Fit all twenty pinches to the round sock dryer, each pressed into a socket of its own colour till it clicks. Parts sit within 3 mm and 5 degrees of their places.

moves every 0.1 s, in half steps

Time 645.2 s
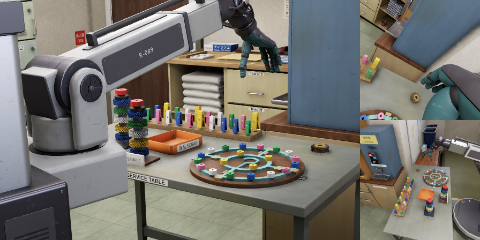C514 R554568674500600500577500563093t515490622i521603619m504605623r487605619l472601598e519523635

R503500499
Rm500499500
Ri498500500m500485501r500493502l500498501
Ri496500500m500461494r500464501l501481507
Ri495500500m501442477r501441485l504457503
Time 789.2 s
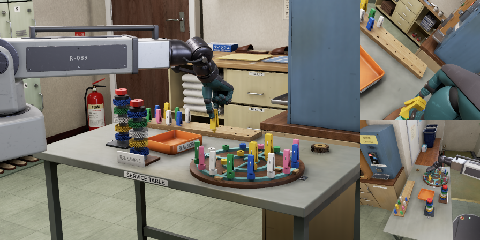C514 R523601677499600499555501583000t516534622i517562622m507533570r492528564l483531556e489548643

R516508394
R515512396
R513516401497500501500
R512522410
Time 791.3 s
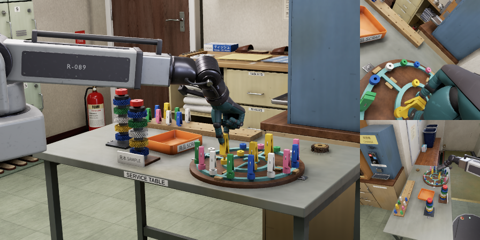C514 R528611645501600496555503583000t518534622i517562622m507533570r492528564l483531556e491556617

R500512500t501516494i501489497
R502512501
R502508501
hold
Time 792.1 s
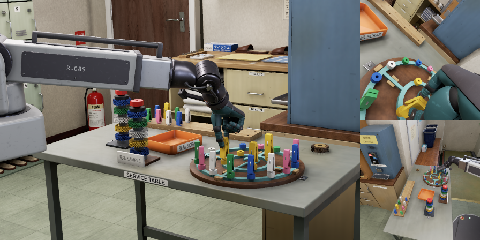C514 R528613645501600497555502583000t517535622i516562622m507532571r492529565l483531557e491558617

R502528501i508461480m501500500l500500501
R502530501t505539476i509458479m500500499
R504528502
R504520502m500500499r499500498
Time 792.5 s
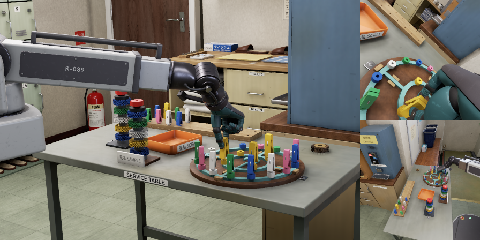C514 R527614645501600497555502583000t517535621i516562622m507533571r492529565l483531557e491559617

R504514502
R504512502
hold
hold
R504504502
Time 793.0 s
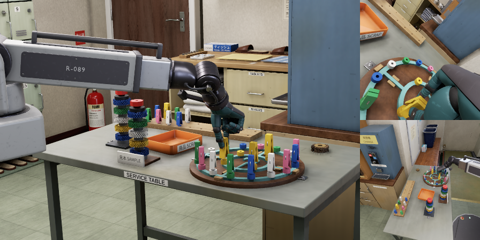C514 R528614645501600497555502583000t517535622i516562622m507533570r492529564l483531557e491559617

R504494502
R502494501
R502496501
hold
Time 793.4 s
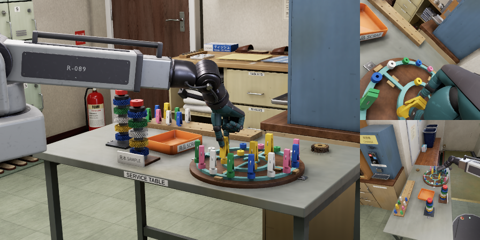C514 R528613645501600497555503583000t517535622i516562622m507533570r492529564l483531557e491558617

hold
R502502501t503532483i506468486r500500499l501500500
R502504501t501512496i502488497l501500500
Rt500499500i500501500r499500500l500500501
Rr499500500l500500501
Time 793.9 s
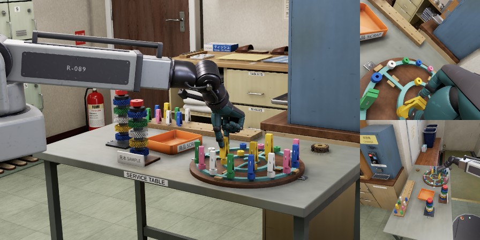C514 R528613645501600497555503583000t517534622i516563622m507533570r492529564l483531557e491558617

R502490501t500500499i500501500r499500500
R501476503t500500499r500500499
R498454510t500498499i500503500
R494442524t499493500i499506501m500500504r500500503l501500504
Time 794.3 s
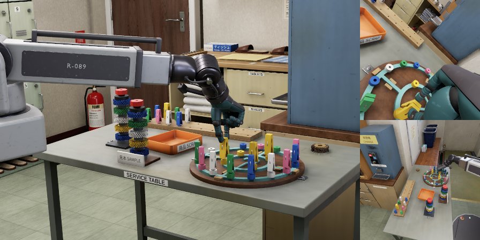C514 R527607646501600497555503583001t517532621i516564622m507533570r492529565l482531557e491554618

R485454557m500500507l500500504
R476478588502500501500t498496500i499502500m499502511r500502510l500500509
R473494601t499499500m499502509
R472500603i500499500l500501508
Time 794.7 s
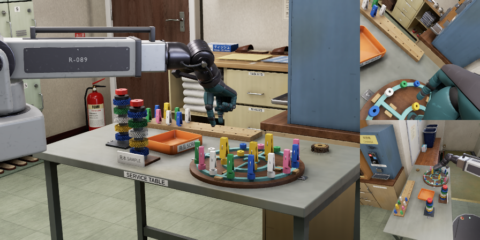C514 R523601662500600497555503583009t515527622i515568623m507534580r492530573l482531565e487548631

R472502603m500502504r500501503l500502506
R472500603m500501503r500501503l500501503
R472500603504500500500m500501503l500501502
R472500603m500501503l500500502
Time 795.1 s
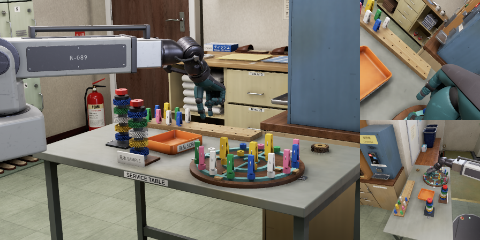C514 R517601685501600497555502583010t515527622i515568623m506535585r492532578l482532569e482548649

R473500601
R472500603
R472500603502500501500
R471500601
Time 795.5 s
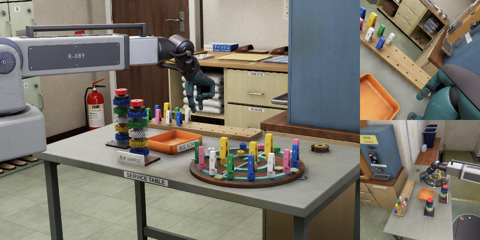C514 R510601707500600498555502583011t515527622i515568623m506536587r492532578l482532571e478548668

R471500601
R473500601
R472500603504500500500
R472500603
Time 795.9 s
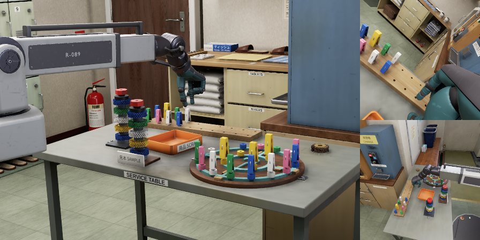C514 R504601730500600499555501583011t515527622i515568623m506536587r492532578l482532571e474549688

R473504601
R474508600502500501500
R476520590
R480530574
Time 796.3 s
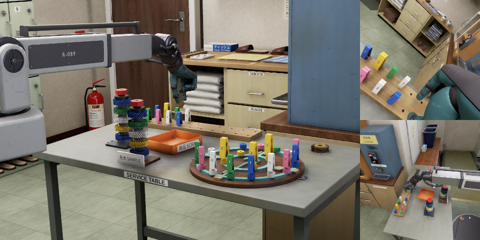C514 R498603751500600499556501583011t515527622i515568623m506536587r492532578l482532571e470551707

R487532547
R496528520
R500516506
hold
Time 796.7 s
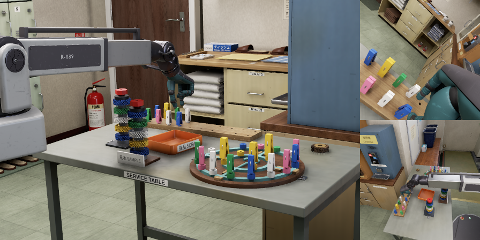C514 R496609758500600500556500583011t515527622i515568623m506536587r492532578l482532571e469556713

hold
hold
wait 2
R503500497
hold
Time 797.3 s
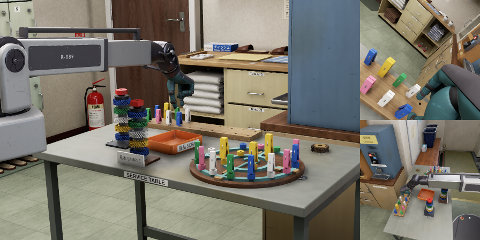C514 R496609758500600500556500583011t515527622i515568623m506536587r492532578l482532571e469556713

R502500496
hold
hold
R502510501
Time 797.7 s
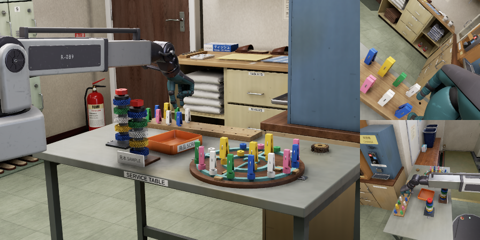C514 R496609758500600500556500583011t515527622i515568623m506536587r492532578l482532571e469556712

R501522503t499501501i500497500
R499536502t500504500i501494499
R500542500t500505500
R503538499t500505500
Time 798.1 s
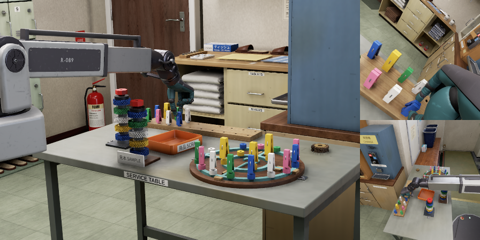C514 R495617758500600500555500583004t515530622i516562622m506536587r492532578l482532571e469562713

R503526499t500505500i500501500
R503514499t500504500i500503501
R500508500t500505500i499503501
Rt500504500i500501500
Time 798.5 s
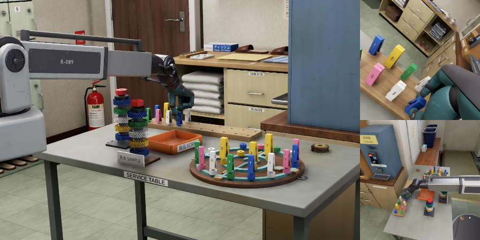C514 R495620758500600500556500583001t515535622i515565623m506536587r492532578l482532571e469565713

Rt500504500i500498500
R503500499t500499500i500497500
Rt501510496i501490498m500500499r500499498l501500499
Rt502522490i503478494m500498496r500499496l502499497
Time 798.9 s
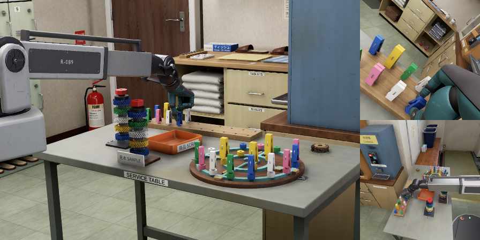C514 R495620758500600500556500583000t515536622i516563622m506536586r492531578l482532570e469566713

Rt504532483i505470489l502499496
Rm500498496r500499496l502499496
Rt505531483i506468487m500498496r500499496l502499496
Rm500498496r500499496l501499496
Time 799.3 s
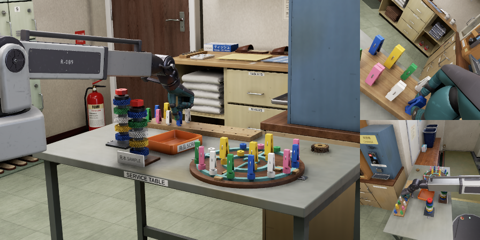C514 R495620758500600500556500583000t515539621i517563622m506534582r492530573l483530565e469566713

R503498499t505528486i504471489m500498496r500499496l501499496
R503488499t505524489i504475492m500499496r500499496l501500496
R502476496t504522490i503479493m500499496r500499496
R504456486t503519492i503481495m500499496r500499496l501500498
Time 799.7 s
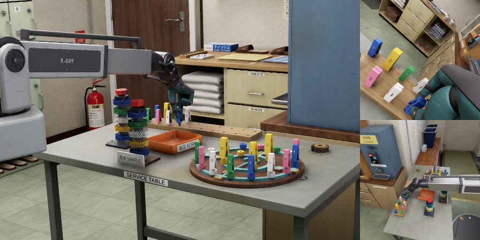C514 R495617758500600500556500583000t515538622i516563622m506533578r492529569l484530560e469563713

R507440468t503519492i503484495m501499496r500499496l500500498
R512442440500496500500t502517493i502484496m501499496r500499496l500501498
R517458412500494500500t502516493i502485496m500499496r500500496
R520474396499492502500t502515494i502485496m500500496
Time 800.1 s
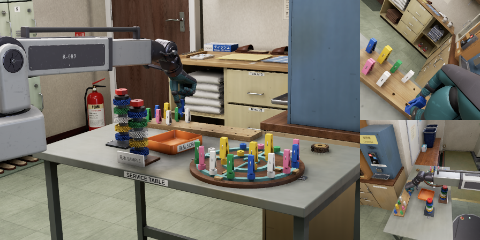C514 R498606743500600500553500585000t515538622i516563622m507532574r492528565l483530558e470554701

R519484391499492502500i502486496r499500497l500501499
R521490392497494501500i502487497m500500497r499500497
R521494392497494501500m500500498
R521496392497492501500i502488497
